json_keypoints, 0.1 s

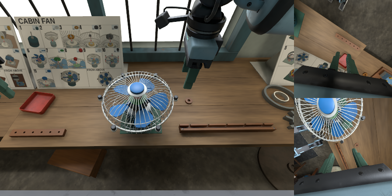R 478 -111 1008, 0 1 -100, 99 -11 0, 56. L 420 374 997, 0 0 -100, -33 94 0, 22. Base. Head 0 52. Camera 204 0 1261, 62 0 -79, 0 -100 0
{"right": {"points": [477.7, -112.3, 1128.4, 439.7, -107.4, 1008.4, 515.7, -115.6, 1008.3]}, "left": {"points": [420.8, 373.7, 1117.3, 413.4, 393.5, 997.3, 427.4, 354.1, 997.3]}, "base": [0.0, 0.0, 0.000], "head": [0.000, 0.908]}

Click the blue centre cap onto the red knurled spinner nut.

{"right": {"points": [477.8, -170.2, 1124.4, 439.2, -163.3, 1004.7, 514.3, -177.4, 1004.0]}, "left": {"points": [420.7, 373.6, 1117.5, 413.3, 393.5, 997.6, 427.3, 354.2, 997.5]}}
